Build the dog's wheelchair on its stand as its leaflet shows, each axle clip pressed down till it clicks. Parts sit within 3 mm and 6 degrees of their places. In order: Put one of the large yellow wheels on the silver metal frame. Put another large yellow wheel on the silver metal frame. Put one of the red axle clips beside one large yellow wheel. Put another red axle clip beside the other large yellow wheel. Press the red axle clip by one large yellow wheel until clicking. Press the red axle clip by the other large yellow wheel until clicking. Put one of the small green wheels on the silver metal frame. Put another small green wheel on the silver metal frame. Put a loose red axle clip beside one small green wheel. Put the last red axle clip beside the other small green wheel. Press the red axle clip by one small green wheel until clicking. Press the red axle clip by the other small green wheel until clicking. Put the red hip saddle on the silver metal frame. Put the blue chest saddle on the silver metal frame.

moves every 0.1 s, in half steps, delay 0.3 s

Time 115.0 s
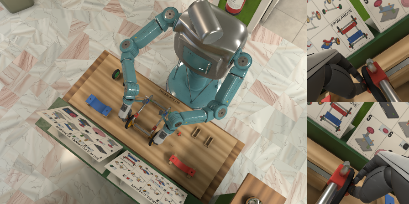C571 R466927368510599490437499422000t515536623i516557624m507545562e469893464 L510927337488599506554501584000t515462624i516442625m507456566e594906375

R499524502 L501524498t501494498i501506498m500500499
R497530500 L501530498t501493498i501507498
R497532500 L501534498t501492497i501508497
R499532502 L501534498
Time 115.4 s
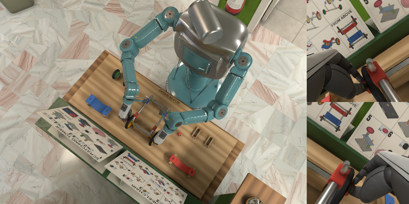C571 R466927368510599489437498422000t515536623i516557624m507545562e469893464 L510927337487599506554502584000t515462624i516442625m507455564e594906376

hold
R497534500
hold
L500534497
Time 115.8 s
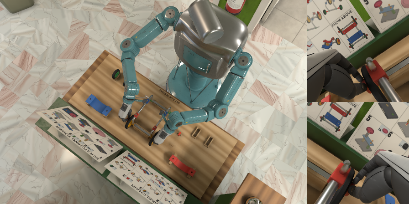C571 R466928368510599488437497422000t516536623i516557624m507545562e469893465 L510927337486599505554503584000t515462623i516442625m507455563e594907376

hold
R499532502
R499526502 L500528497
R500520500 L500520497t501492498
R500510500t500501500i500499500m500500502 L498510499t501497499i501504499m500500502
R500500500t500494501i499506501m500498506 L497500500t500506500i500495500m500503504
R500492500t500489501i499511501m499499508 L499494502t500512501i499489501m500501506
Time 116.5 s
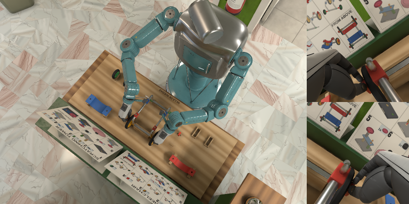C571 R466928368510599489437497422000t516536623i516557624m507545562e469894465 L510927336486599505554503584000t515462623i516442625m507455563e594907376

R500486500t500492502i499507501 L500488500t500507501i499495501m500500505
R498480503498500499500t499491501i499509501m500500503 L504480498502500504500t500509501i499493501m500500504
R492478507496498495500t500489500i500511500m500500502 L510476493505502506500t500510500i500491500m500500502
R484482511491496486500t500487500i500513500m500500502 L516482489510504513500t500514500i500486500m499500502
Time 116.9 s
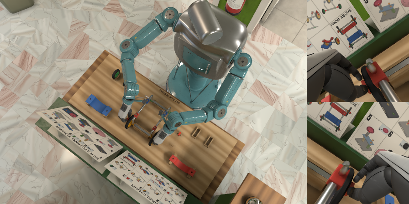C571 R466926368510599490437499422012t516528624i515565625m506544570e468893464 L510926337488599506554501584010t515471624i515434625m507457569e593906375

R482488514485496477500m500500502 L520488487515504521500t500511500m499500502
R481492519480496473500m500500503 L523492489518504526500m500499503e542518491
R481492519480494473500m500500502 L523492489520506527500
R484494515484496478500 L517494490518504523500
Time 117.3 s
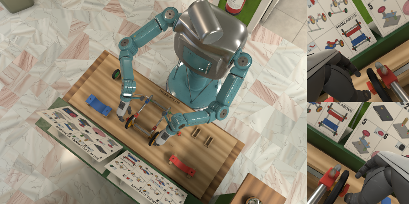C571 R464922370517597486438499421028t515517624i515577625m506544572e467892466 L512922335481598512556501583026t515481624i515424626m506457571e596906374

R487496510489498484500 L512496491513502517500m500500501
R495498504494498491500 L508500496507502508500
L504500498
R500502500
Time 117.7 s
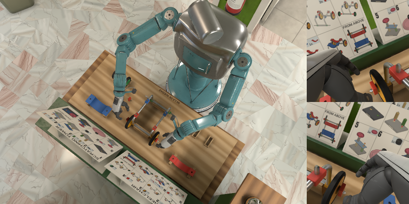C571 R461920373534591475441500419033t515514624i515579625m506544574e464895475 L515920334465590525558500581032t515486624i515421625m507456574e603909373

hold
hold
hold
R496496505498500499500t500498500i500503500 L500490503502500504500t500503500i500497500
R492490511494500498500t500492500i500508500e490496520 L502474507507500508500t500508500i500492500
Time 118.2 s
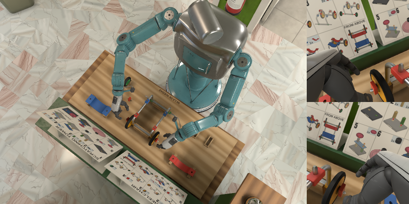C571 R461920373537589474441500419033t515514624i515579625m506544574e463896476 L516920333463589526559500581032t515486624i515421625m506456574e604910373

R485484524491500496500t500487500i500513500 L507448515510500513500t500514500i500487500
R478476533489498494500t500486500i500514500 L508428523513500520500t500514500i500486500
R471468546485498494500t500490500i500509500 L507420535515500521500
R467462555480498493500 L503424550514500518500
R465462561480500493500 L495440571510500513500
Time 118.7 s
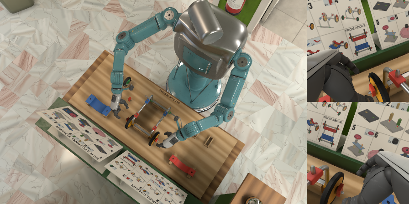C571 R459918376538587469441497419047t515505625i515590626m506544574e461896483 L516912336457585531559500581048t515496624i515410626m506456574e605909372

R464466565483500493500 L489458589507500508500
R471476570486498495500 L482474601
R474484575491498496500 L479480606
R479494579 L475486608e484500508
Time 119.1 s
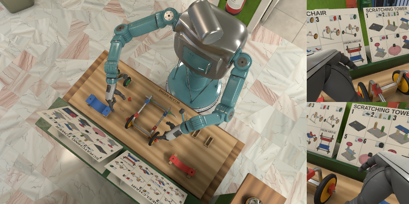C571 R452910388542581459442489420058t515497624i515596625m506544574e458896498 L516898348447576538558500581058t515503624i515403626m506456574e604911374

R482500581498500499500 L470492605e490488497
R484506585 L459498599e487476488
R484508585 L446506597e477466488
R484508585 L438512594e470458490
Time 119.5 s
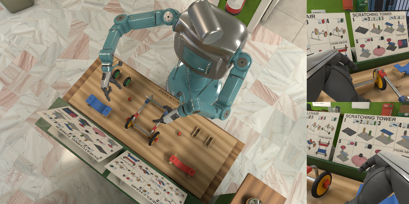C571 R447906401545577454442486420058t515497624i515596626m506544574e457895510 L512894368447576538558500581058t515503624i515403626m506456574e601912376

R486506587 L435516591e456466505
R486508587 L436518587e442484524
R484510583 L437522585e439500539
R484516575 L441534576e448510544
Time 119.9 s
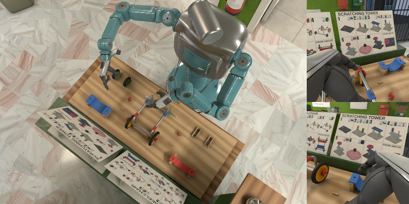C571 R444908419544577454442486420058t515497624i515596626m506544574e459888529 L501894388447576538558500581058t515503624i515403626m506456574e596905374

R486522569 L447546568e458516544
R486532559 L454558556e473512530
R484540553 L460566548e484496511
R485546544 L462572541e487480500
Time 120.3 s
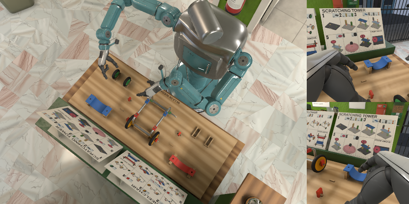C571 R441910437544577454442486420058t515497624i515596626m506544574e464871543 L488899406447576539558500581058t515503624i515403626m506456574e584904381

R487548538 L463572540e482474501
R490546530 L465566537e478476506
R492538524 L472558531e477478511
R495524516 L479542525e483484510
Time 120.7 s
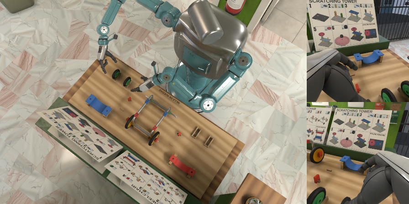C571 R438918448544577454442486420058t515497624i515596626m506544574e467863547 L479913417447576539559500581058t515503624i515403626m506456574e579903385

R496514512 L487526515e487490508
R498508506 L494512508e494496505
R499504502 Le499498502
L501500498
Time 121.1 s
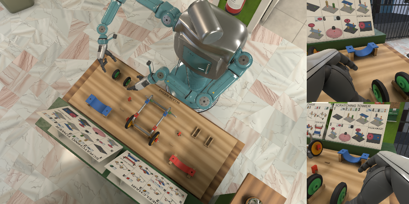C571 R436926453545577454442486420058t515497624i515596626m506544574e467865547 L473925424447575539559500581058t515503624i515403626m506456574e575899387

hold
hold
L500500500
hold
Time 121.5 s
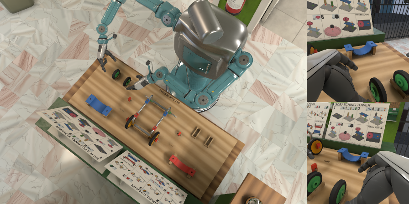C571 R436927454545577454442486420058t515497624i515596626m506544574e467865547 L472927425447575539559500581058t515503624i515403626m506456574e574898387

R502504497 L496504502e496496502
R506510495 L492510507e492492504
R511518488 L487518510e487498510
R515524486 L482524514e486506519
R519530481 L478530516
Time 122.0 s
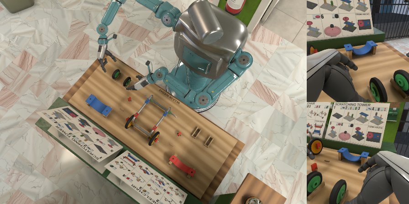C571 R436927454545577454442486420058t515497624i515596626m506544574e467865547 L472927425447575539559500581058t515503624i515403626m506456574e574898387

R519532481 L477530518499498502500
R519532481 L480530517
R516528482 L481528516
R513524485 L483524510
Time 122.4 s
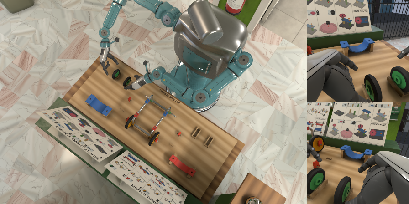C571 R439933450545577454442486420058t515497624i515596626m506544574e466868546 L468933428447575539559500581058t515503624i515403626m506456574e571899391

R511520488 L486520509
R509516492 L490514507
R506510495 L494508505
hold
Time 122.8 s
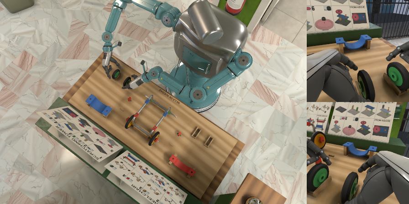C571 R442938447545577454442486420058t515497624i515596626m506544574e465873545 L464938431446575538558500581058t515503624i515403626m506456574e568901396

hold
R500500500t500502500i500498500 Lt500497500i500502500
Rt500508500i500492500 Lt500491500i500508500
Rt500512500i500489500 Lt500487500i500511500
Rt500511500i500489500 Lt500488500i500511500
Rt500511500i500489500 Lt500493500i500511500
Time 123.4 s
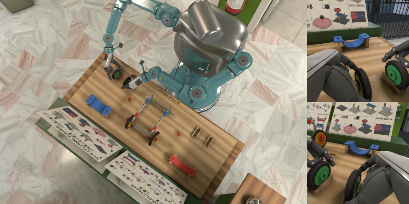C571 R443940446545577454442486420058t515497624i515596626m506544574e464874544 L463940432446575538558500581057t515502624i515404626m506456574e567902399

Rt500503500i500496500 Lt500496500i500504500m500500499
Rt501513500i501487500m500500497 Lt501486500i501512500m500500497
Rt501522498i502478498 Lt502477498i502521498
Rt501524498i502477498m500500497 Lt501475498i502523498m500500497
Rt501525497i502476497m500500497 Lt501475497i502525497m500500497
